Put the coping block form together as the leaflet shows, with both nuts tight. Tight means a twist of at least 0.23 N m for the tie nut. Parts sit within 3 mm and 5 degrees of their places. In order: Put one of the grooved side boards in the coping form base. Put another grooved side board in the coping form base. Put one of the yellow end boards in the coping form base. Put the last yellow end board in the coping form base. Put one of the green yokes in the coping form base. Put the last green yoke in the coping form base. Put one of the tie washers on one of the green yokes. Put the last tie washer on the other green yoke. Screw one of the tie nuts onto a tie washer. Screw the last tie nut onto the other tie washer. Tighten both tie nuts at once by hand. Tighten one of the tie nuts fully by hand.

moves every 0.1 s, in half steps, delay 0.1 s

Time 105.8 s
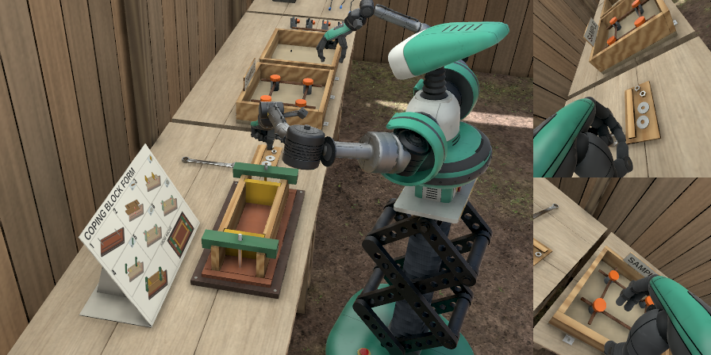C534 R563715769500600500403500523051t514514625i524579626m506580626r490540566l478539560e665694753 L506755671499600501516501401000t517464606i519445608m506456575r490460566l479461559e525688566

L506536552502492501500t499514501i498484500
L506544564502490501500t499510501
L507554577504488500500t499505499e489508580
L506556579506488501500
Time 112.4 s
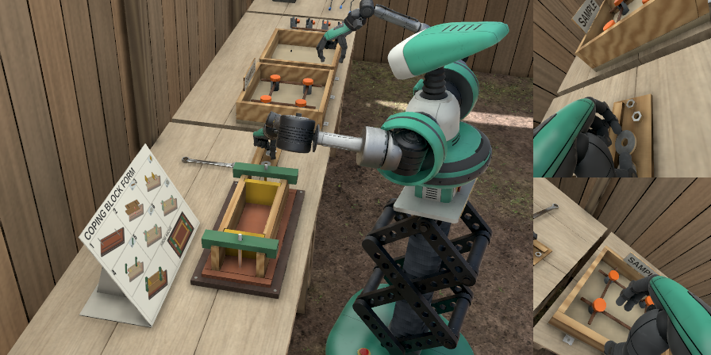C534 R563715769500600500403501523051t514514625i524579626m506580626r490540566l478539560e665694753 L508777697499600503530504405016t517475606i518433608m506456568r490458560l478460554e522697595

L494430429498508499500e503460418
L494426410498510499500e508466402
L493424400498512499500e515476390
L493424395497512498500e521488391
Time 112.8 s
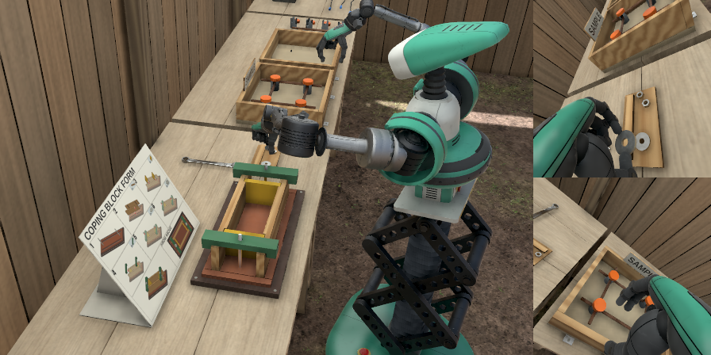C534 R563715769501600500403501523051t514514625i524579626m506580626r490540566l478539560e665694753 L506762681499600503524503403016t517475606i518433608m506456568r490458560l478460554e523689579

Re501496498 L491424394497512498500e531494395
L492428393497512498500e536498401
L492432393498514496500
L491434394498514496500
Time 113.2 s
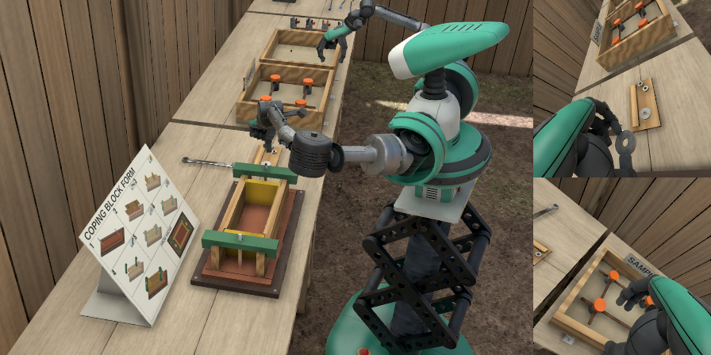C534 R563715769500600500403500523051t514514625i524579626m506580626r490540566l478539560e666693753 L504746658499600502516502401016t517475606i518433608m506456568r490458560l478460554e529688556

L494452401497512498500
L495470415497510498500
L494498448
L496520476
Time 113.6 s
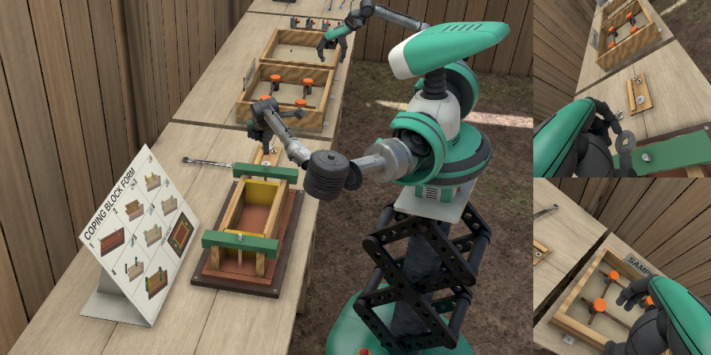C534 R563715769500600500403500523051t514514625i524579626m506580626r490540566l478539560e666693753 L503737639500600501508501400016t517475606i518433608m506456568r490458560l478460554e537692540

L499520495
hold
hold
hold
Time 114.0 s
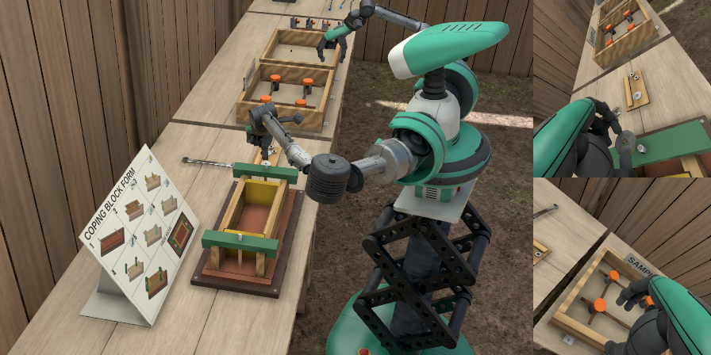C534 R563715769500600500403501523051t514514625i524579626m506580626r490540566l478539560e666693753 L502740638500600500508500400016t517475606i518433608m506456568r490458560l478460554e539693538

L500514500
L500528500
L500534500
L501534498
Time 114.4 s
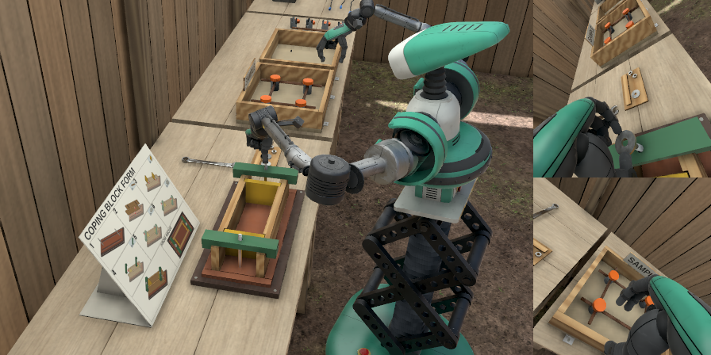C534 R563715769500600500403500523051t514514625i524579626m506580626r490540566l478539560e666693753 L502744638500600500508500400016t517475606i518433608m506456568r490458560l478460554e538694538

L501528498
Re500502500 L500520500499502502500e499496502
L500514500
L500510500
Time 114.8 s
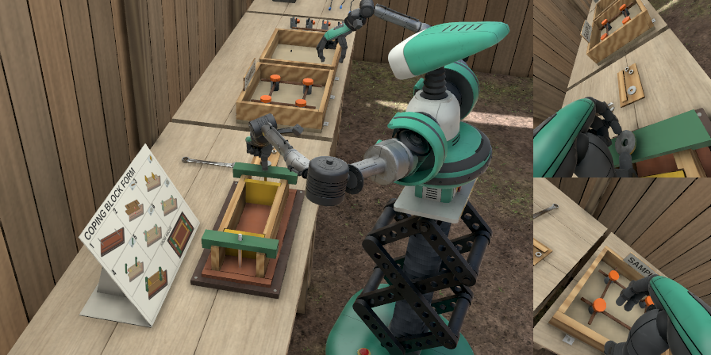C534 R563715769501600500403501523051t514514625i524579626m506580626r490540566l478539560e666694753 L503750638500600500507500400016t517475606i518433608m506456568r490458560l478460554e538695539

hold
L500502500
hold
hold
L500504500
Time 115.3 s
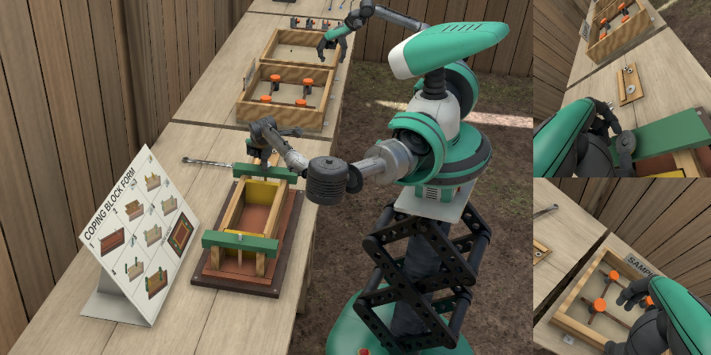C534 R563715769500600500403500523051t514514625i524579626m506580626r490540566l478539560e666694753 L503751638500600500507500400016t517475606i518433608m506456568r490458560l478460554e538695539

L500510500
L500512500
L500510500
hold
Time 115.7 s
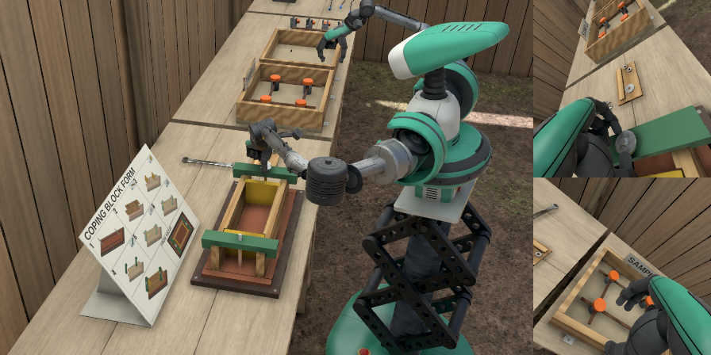C534 R563715769500600500403500523051t514514625i524579626m506580626r490540566l478539560e666694753 L502753638500600500507500400016t517475606i518433608m506456568r490458560l478460554e538695539

hold
hold
Li500501500
Lt501500500i500501500
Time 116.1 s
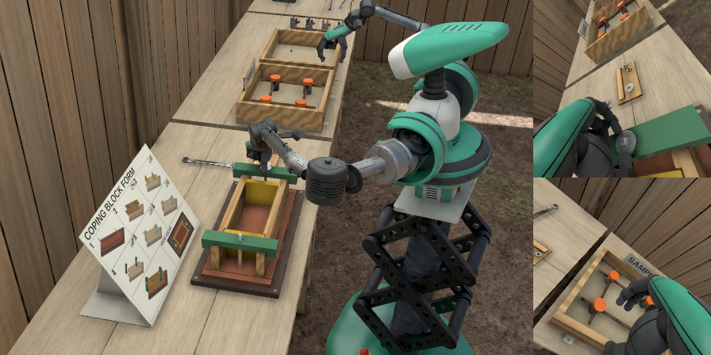C534 R563715769500600500403500523051t514514625i524579626m506580626r490540566l478539560e666694753 L502754638500600500507500400015t517475606i518433608m506456568r490458560l478460554e538695539

Lt500501500i500499500
Lt500502500i500498500
Lt499503500i500497500
Lt499506500i499492499m500500503r500500502l500500502
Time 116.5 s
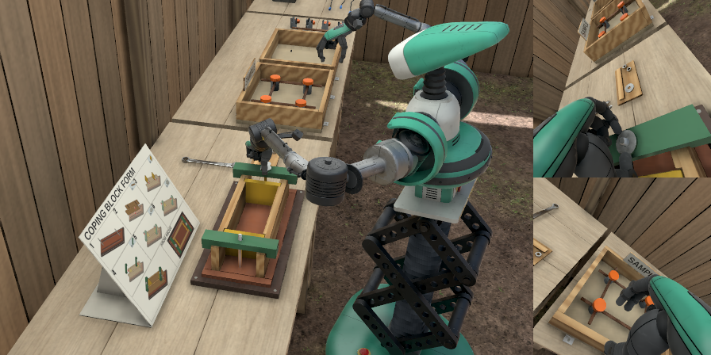C534 R563715769500600500403500523051t514514625i524579626m506580626r490540566l478539560e666694753 L502754638500600500507500400017t517477606i518432608m506456568r490458560l478460554e538695539

Lt499504500m500500505r500502503
Lm500500505r500501504l500500503
Lr500502503
Lm500500502r500500502l500500502
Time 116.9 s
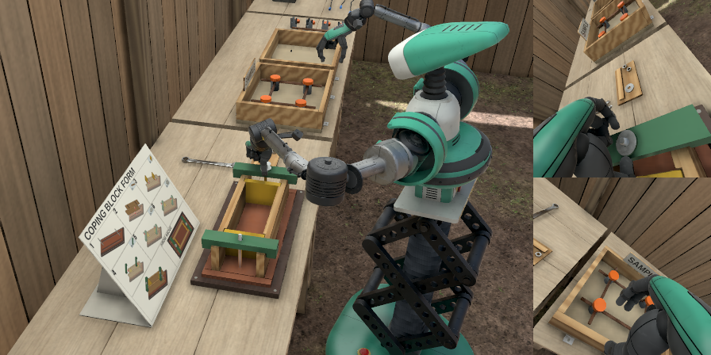C534 R563715769500600500403500523051t514514625i524579626m506580626r490540566l478539560e666694753 L502754638500600500507500400025t516481606i517425607m506456573r490460564l478460557e538695539

L500490500r500500502
L501472498
L502464515500502500500l501501501
L504470547503506499500l501501501
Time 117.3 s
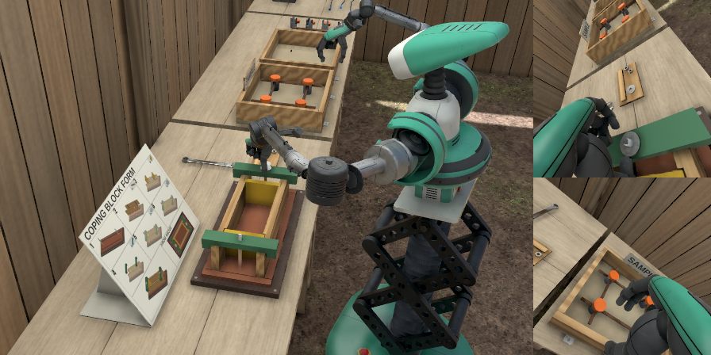C534 R563715769500600500403500523051t514514625i524579626m506580626r490540566l478539560e666694753 L503749639500600500507500400025t516481606i517425607m506456574r490460566l478460559e537694539

L504492579503512499500
L504520603502516501500e450480584
L505538613502516501500
L506546614503516499500
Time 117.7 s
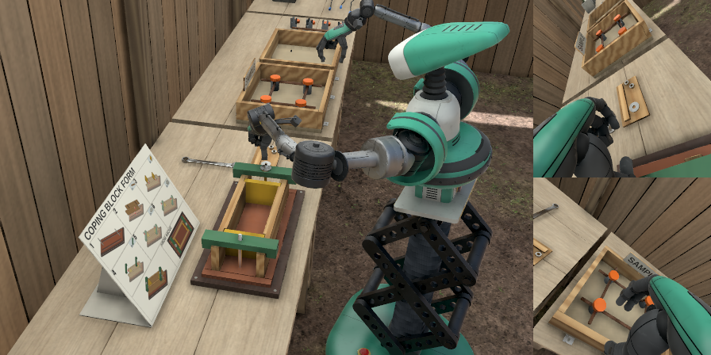C534 R563715769501600500403501523051t514514625i524579626m506580626r490540566l478539560e666694753 L503750656500600501498501400025t516481606i517425607m506456574r490460566l479461559e530691551

L508552610504516500500
L506556606504516500500e473526603
L505556596503514502500e482532596
L504552582503512502500e490534583
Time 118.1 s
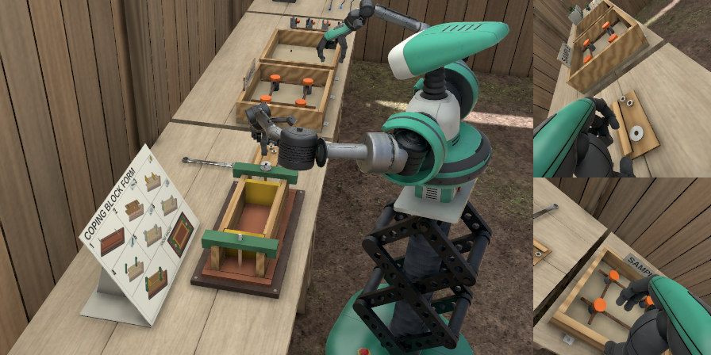C534 R563715769500600500403500523051t514514625i524579626m506580626r490540566l478539560e666694753 L505762679501600503486503401025t516481606i517425607m506456574r490460566l479461559e522695574

L503548558503510502500e496530561
L500538531
L500526512
hold
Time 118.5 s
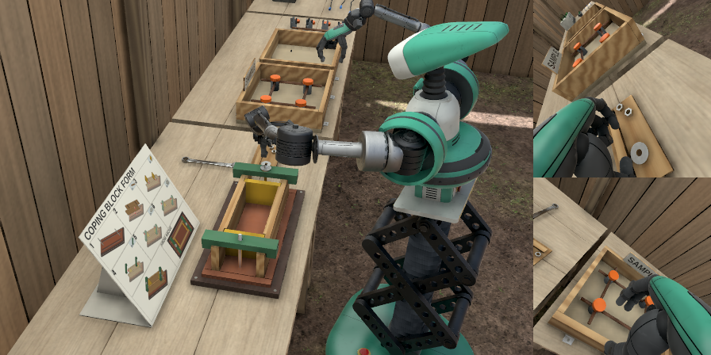C534 R563715769500600500403500523051t514514625i524579626m506580626r490540566l478539560e666694753 L506771690501600504480504402025t516481606i517425607m506456574r490460566l479461559e521701588

L500502500
hold
hold
L496516500i500501500
L491534499501500498500t500498500i500502500m500500498r500500498l500500498
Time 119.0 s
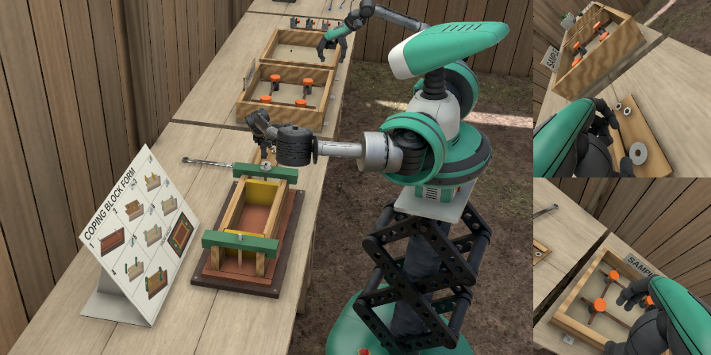C534 R563715769500600500403500523051t514514625i524579626m506580626r490540566l478539560e666694753 L506772690500600504480504402025t516481606i517425607m506456574r490460566l479461559e521702588

L491548499t500500501i500501500m499500500r499500500l500501500
L496550500t500498500i500502500m500500498r500500498l500500499
L498540499t501501500i500499500m500500501r500500501l500500501
L498526499r500500501
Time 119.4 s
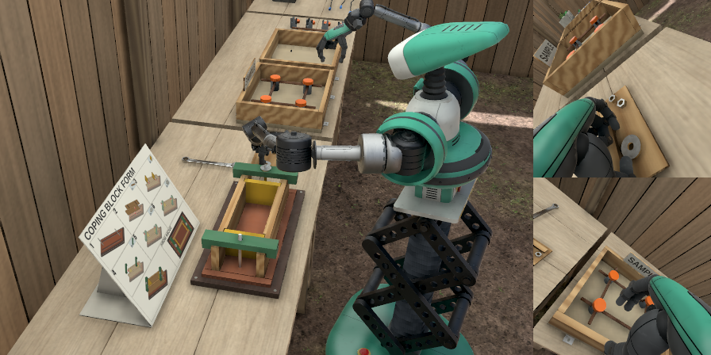C534 R563715769501600500403501523051t514514625i524579626m506580626r490540566l478539560e666694753 L504781690501600504480505402024t516480607i517426607m506456573r490460565l479461559e521708590

L500512500t500501500m500500502
hold
Lt501500500
Lt501500500
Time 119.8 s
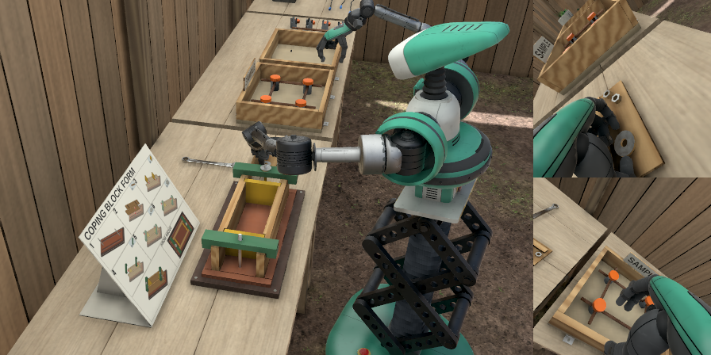C534 R563715769500600500403500523051t514514625i524579626m506580626r490540566l478539560e666694753 L504785690501600505480505402025t517481606i517425607m506456574r490460566l479461559e522710590

Lt500498500i500502500
Lt500496500i500504500
Li500504501
Li500504501
L500502500i500505501
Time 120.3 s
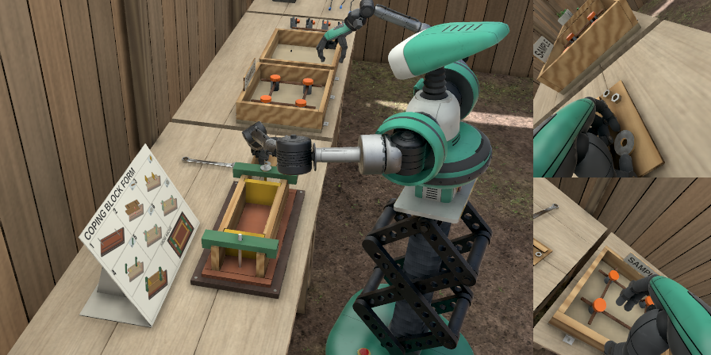C534 R563715769500600500403500523051t514514625i524579626m506580626r490540566l478539560e666694753 L504785690501600504480505402020t517478606i517429608m506456574r490460566l479461559e522710590

Lt501498501i501505500
Lt501497501i501505500
Lt501496501i501505500
Lt500499500i500502499m500500499
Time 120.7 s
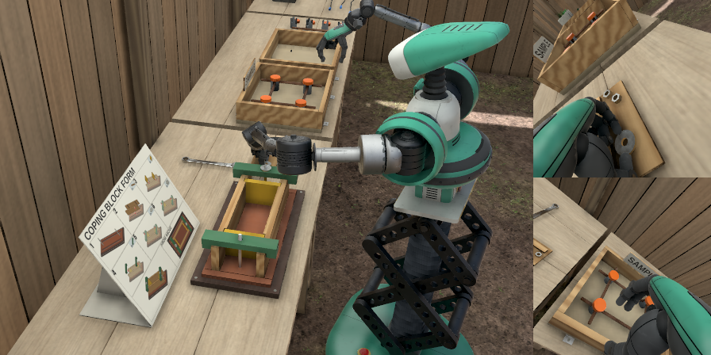C534 R563715769500600500403500523051t514514625i524579626m506580626r490540566l478539560e666694753 L504785690501600505480505402017t517476607i518433609m506456574r490460566l479461559e522710590

Lt500497499i500504498m500500497r500500497l500500498
Ll501500497
Lt500496499i501506498m500500497r500500497
Lm500500497r500500497l501499498
Lm500500497r500500497l500500498
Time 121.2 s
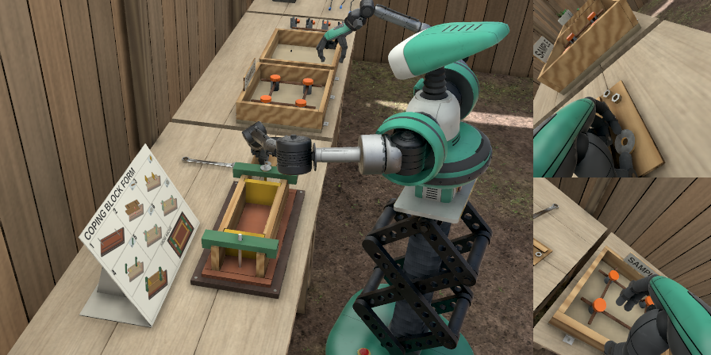C534 R563715769500600500403500523051t514514625i524579626m506580626r490540566l478539560e666694753 L504785690501600505480505402016t517476607i517433608m506456571r490460563l479461557e522710590

hold
Lm500500497r500500497l500500498
hold
hold
L502506501i501506498m500499498r500499499l500499499
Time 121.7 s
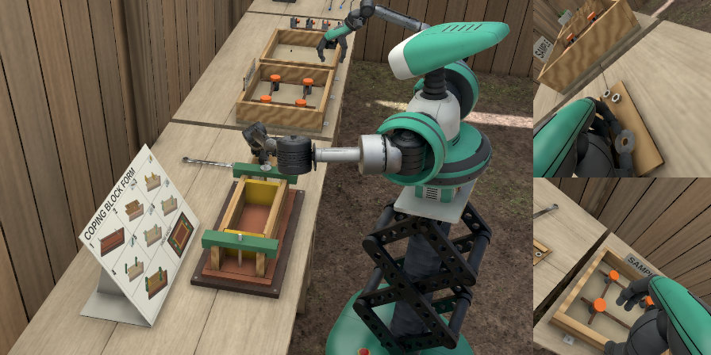C534 R563715769500600500403500523051t514514625i524579626m506580626r490540566l478539560e666694753 L504785690501600505480505402016t517476607i517433608m506456566r490460559l478460553e522710590

Lt500497499i501505498r500498499
L501504498m500500499
L501500498t500498499m500500501r500499500
L500496500r500500501l501500501
L500494500e499488502
L500490500m500500501r500500501e499486502
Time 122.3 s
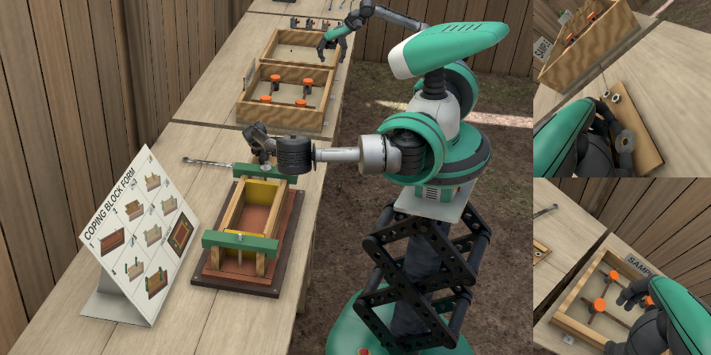C534 R563715769501600500403501523051t514514625i524579626m506580626r490540566l478539560e666694753 L504784690501600504480505402016t517475607i517433608m506456566r490458559l479459553e522710590

L500486500e499490497
L502480497r500500501
L502470492
L503458479m500500501l500501501
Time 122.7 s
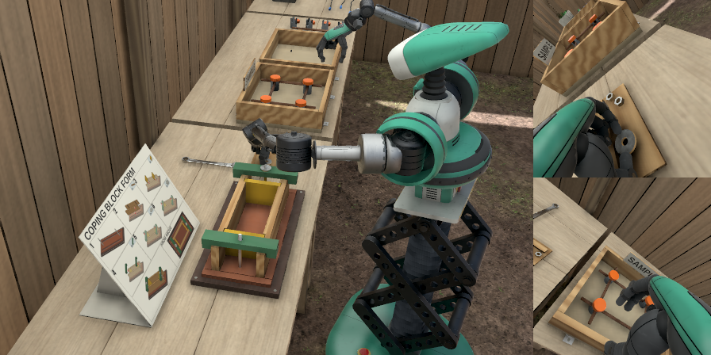C534 R563715769500600500403500523051t514514625i524579626m506580626r490540566l478539560e666694753 L504780690501600505480505402016t517475607i517433608m506456567r490459560l479459554e521706589

L507448462498500499500
L511434439497500501500
L513426419497502501500e509456415
L516422407e518456404
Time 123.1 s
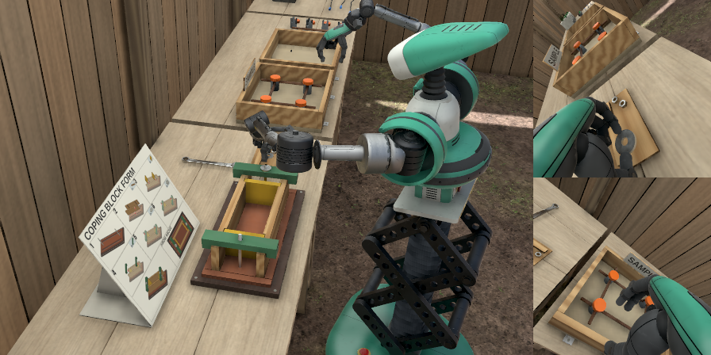C534 R563715769500600500403501523051t514514625i524579626m506580626r490540566l478539560e666694753 L506769680500600504480504402016t517475607i517433608m506456568r490459560l479460555e521701580

L518422401497502498500
L520424397496502500500
L519428399496502500500
L517436410497502498500
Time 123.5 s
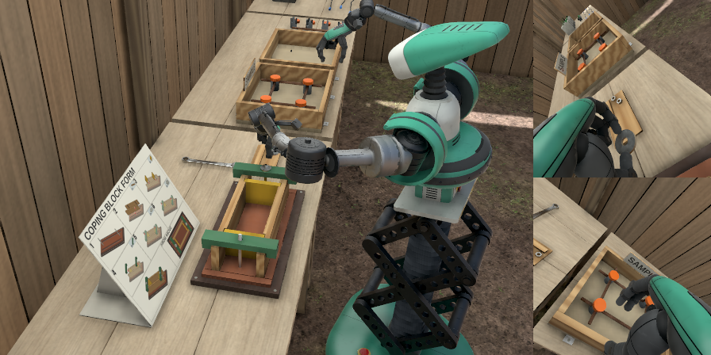C534 R563715769500600500403501523051t514514625i524579626m506580626r490540566l478539560e666694753 L510750656499600502479502402016t517475607i517433608m506456568r490459560l479460555e529693553

L515444425497502498500
L510458445497502498500
L506472464497502498500
L504488481
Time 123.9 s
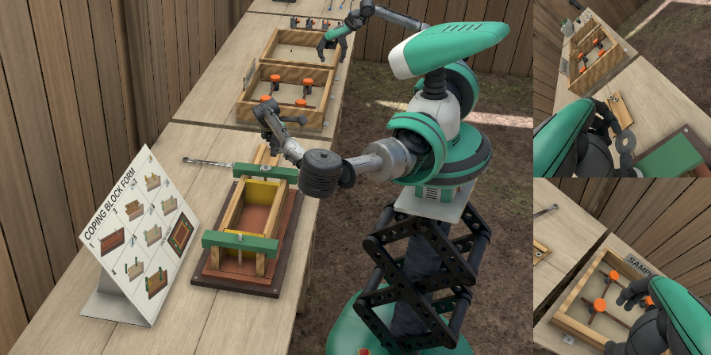C534 R563715769500600500403500523051t514514625i524579626m506580626r490540566l478539560e666694753 L512741643500600501478500402016t517475607i517433608m506456568r490459560l479460555e535693543

L501496494
hold
hold
hold
B501507505
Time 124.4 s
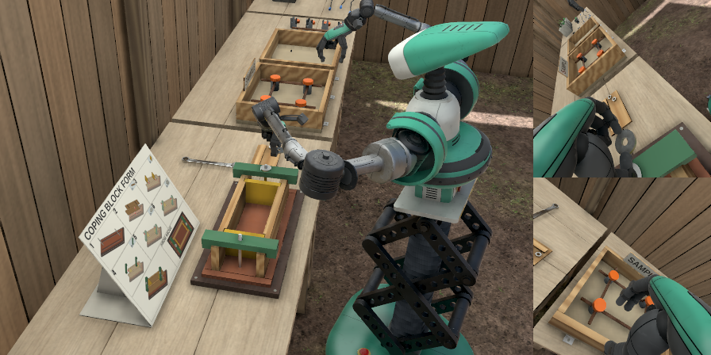C534 R563715769500600500403500523051t514514625i524579626m506580626r490540566l478539560e666694753 L512740643500600500478500403016t517475607i517433608m506456568r490459560l479460555e535693543

B502518513
B503531521
B504542529
B505552536
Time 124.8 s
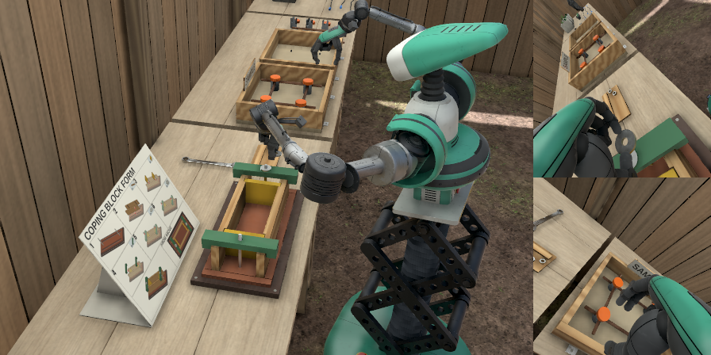C534 R555716762500600499402500519051t514514625i524579626m506580626r490540566l478539560e657694748 L509740634500600499481499402016t517475607i517433608m506456568r490459560l479460555e534693534

B506558540
B506561542
B505561543
B505558541
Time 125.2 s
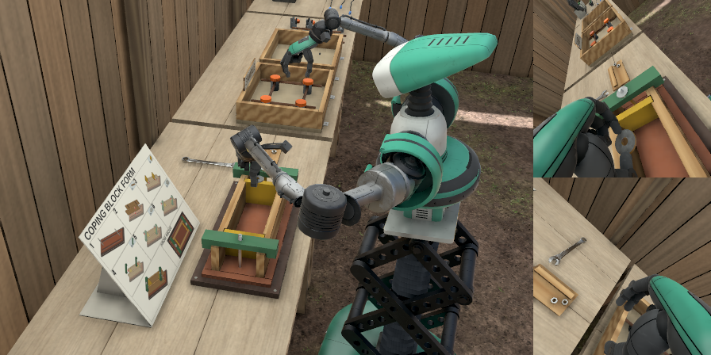C534 R523715726501600500400501506051t514514625i524579626m506580626r490540566l478539560e623694724 L493741593501600500494500400016t517475607i517433608m506456568r490459560l479460555e533693494

B505553537
B504545532
B503535525
B503523516
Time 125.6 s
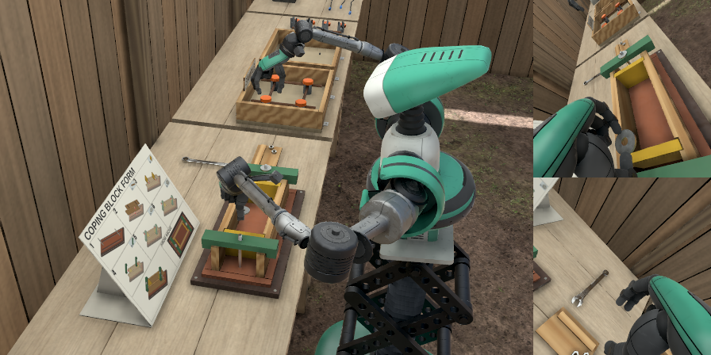C534 R501715695501600501400501495051t514514625i524579626m506580626r490540566l478539560e603693706 L486741559501600500505500400016t517475607i517433608m506456568r490459560l479460555e536693468

hold
hold
hold
hold
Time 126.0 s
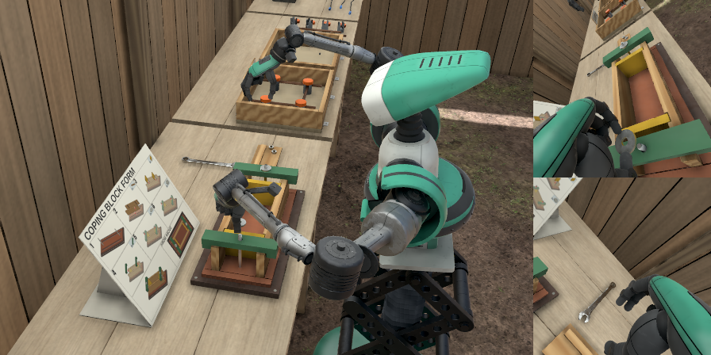C534 R498715690501600500400501494051t514514625i524579626m506580626r490540566l478539560e601694704 L486741554501600500507500400016t517475607i517433608m506456568r490459560l479460555e537693465

hold
hold
hold
hold
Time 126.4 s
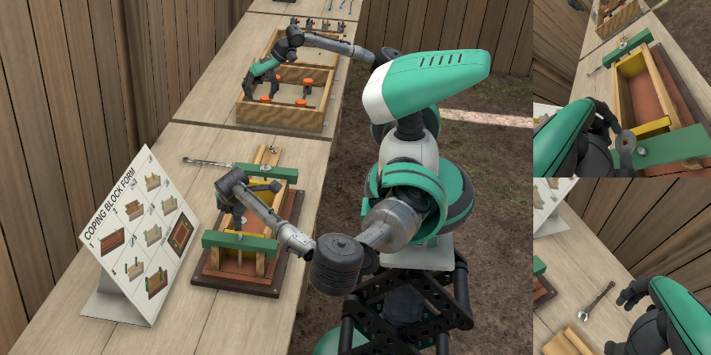C534 R498715690500600500400500494051t514514625i524579626m506580626r490540566l478539560e601694704 L486741554500600500507500400016t517475607i517433608m506456568r490459560l479460555e537693465

hold
hold
L501486498
L500476496
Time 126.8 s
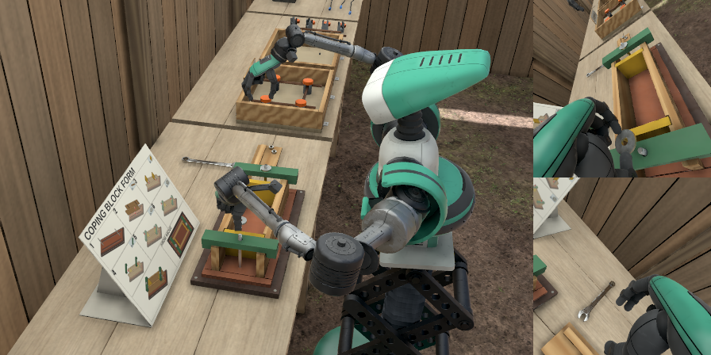C534 R498715690500600500400500494051t514514625i524579626m506580626r490540566l478539560e601694704 L486740554501600500507500400016t517475607i517433608m506456568r490459560l479460555e537693465

L500484496
L502500497
L502512497
L501518498
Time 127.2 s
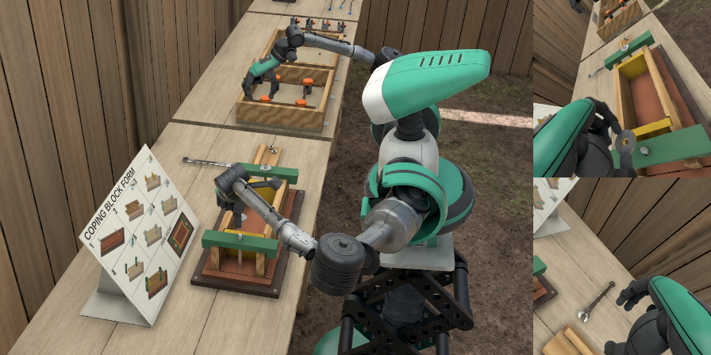C534 R498715690500600500400500494051t514514625i524579626m506580626r490540566l478539560e601694704 L486738554500600500507500400016t517475607i517433608m506456568r490459560l479460555e537693465

L500514500
L500504500
hold
hold
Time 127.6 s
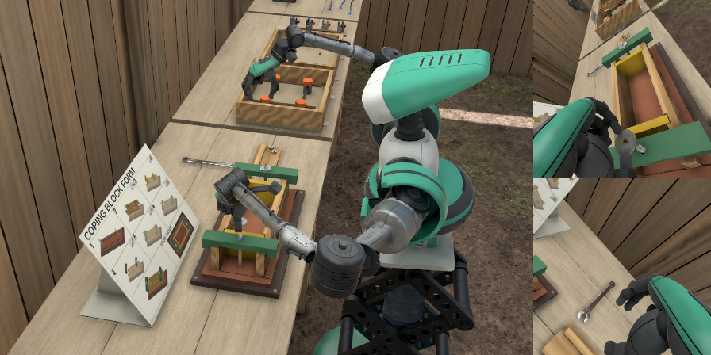C534 R498715690500600500400500494051t514514625i524579626m506580626r490540566l478539560e601694704 L486740553500600500507500400016t517475607i517433608m506456568r490459560l479460555e537694465

hold
L498514499
L498528499
L498536499
L497536501501498503500
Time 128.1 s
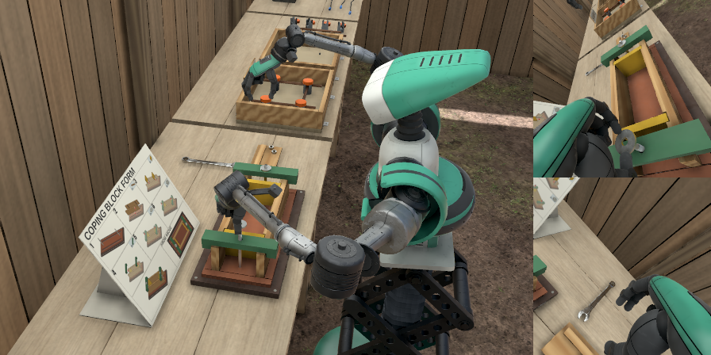C534 R498715690500600500400500494051t514514625i524579626m506580626r490540566l478539560e601694704 L486743553501600500507500400016t517475607i517433608m506456568r490459560l479460555e537695465

L499530502
L500520500500500500500
L500516500
L500512500
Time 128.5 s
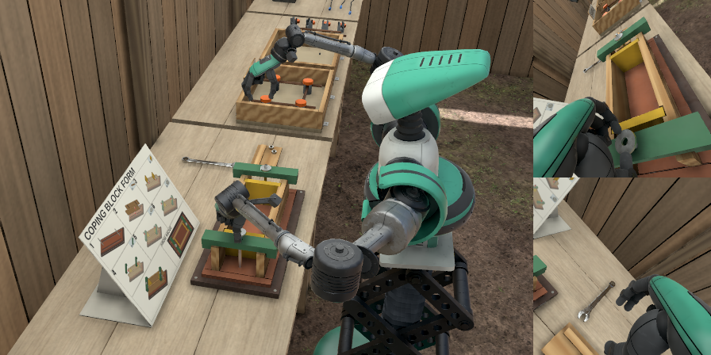C534 R498715690500600500400500494051t514514625i524579626m506580626r490540566l478539560e601694704 L486750554500600500507500400016t517475607i517433608m506456568r490459560l479460555e537697465

L500506500
L500502500
hold
hold
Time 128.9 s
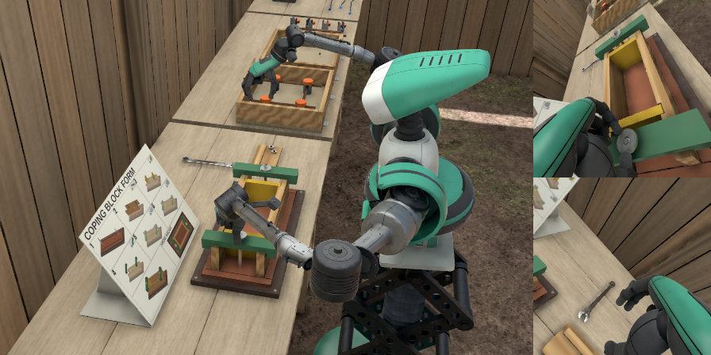C534 R498715690500600500400500494051t514514625i524579626m506580626r490540566l478539560e601694704 L485752553500600500507500400016t517475607i517434608m506456568r490459560l479460555e537697465

L502504501
L502508501
L500512500
L500512500i501503499
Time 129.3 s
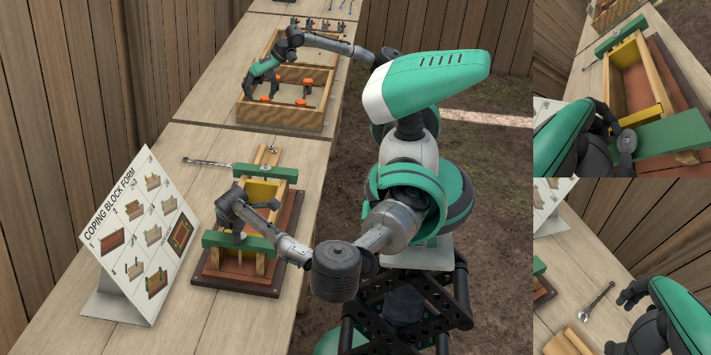C534 R498715690500600500400500494051t514514625i524579626m506580626r490540566l478539560e601694704 L485753554500600500507500400016t517475607i517434608m506456568r490459560l479460555e537697465

hold
hold
hold
Rt500498501i499504501m500495498
Rt501490501i497513501m499479487
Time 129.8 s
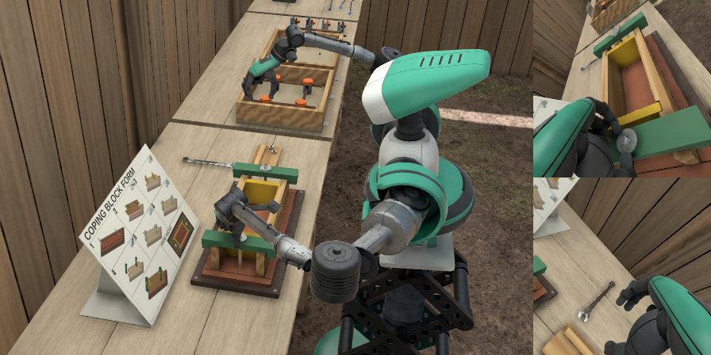C534 R498715690500600500400500494051t514514625i524579626m506580626r490540566l478539560e601694704 L485754554500600500507500400016t517475607i518434608m506456568r490459560l479460555e537698465

Rt501481500i495521500m499466468
Rt500478498i494521497m500470459
Rt500483498i494514497m501484466
Rm501496479
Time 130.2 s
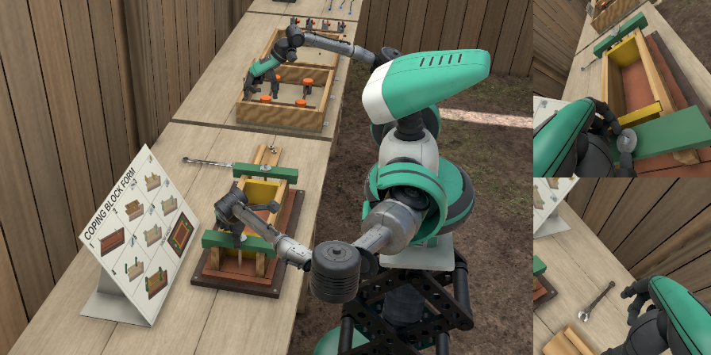C534 R498715690500600500400500494065t515494625i518602625m505545589r490540566l478539560e601694704 L485754554500600500507500400016t517475607i518434608m506456568r490459560l479460555e537698465

Rt500496499
Rm500500495
hold
hold
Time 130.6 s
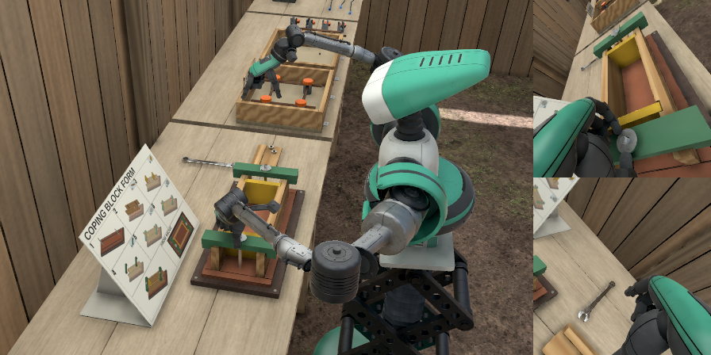C534 R498715690500600500400500494072t515488623i515604624m506543574r490540566l478539560e601694704 L485754554500600500507500400016t517475607i518434608m506456568r490459560l479460555e537698465

R504512505500512500500t500503501i500497501 Li500502500
R508528510500526500500t500508501i500492501 Lt500499500i500501500
R512546514500542500500t500511501i500488501 Lt500501500i500499500
R515560518500556500500t500512501i500490500 L502498501t500502500
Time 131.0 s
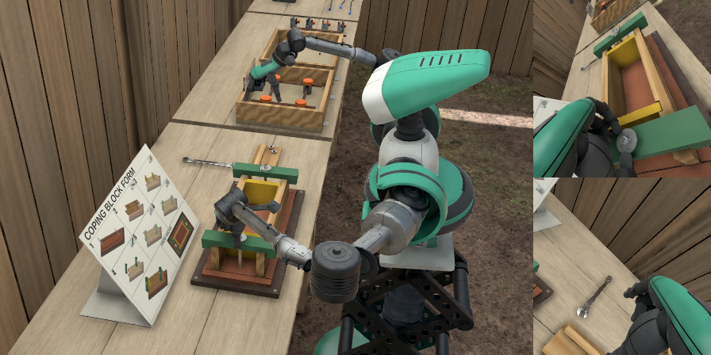C534 R500721692501600500401501512060t515495624i515596627m506543574r490540566l478539560e604696704 L485754554500600500507500400016t517475607i518434608m506456568r490459560l479460555e537698465

R519572523500568500500t500510498 L502482501t500503500i500497500
R520580526500576500500t500511492i500493491 L498462496500498500500t500503500i500496500e503484499
R521582527500578500500t500512484i500489484 L491446480500488500500t499505500i499492500m500501503r500500502l500500502
R521582527502578501500t501510484i501489483 L480434460500474500500m500501505r500501504
